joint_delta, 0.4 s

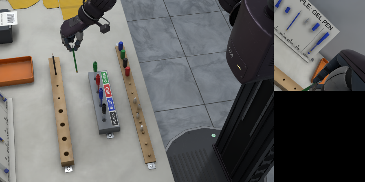R joints 117 45 -122 99 72 -54 65, 583 -190 241, 1 0 -100, 100 -5 1, 0, tips 13 33 105, 14 47 106, 6 37 58, -9 34 52, -18 34 47. Torso joints 673. Base. Camera 670 664 1146, -21 -57 -80, -96 27 6

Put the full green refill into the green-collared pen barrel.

R581608480651491446517500t500506498i501494498m500500500r500500500l500500500 B500500500
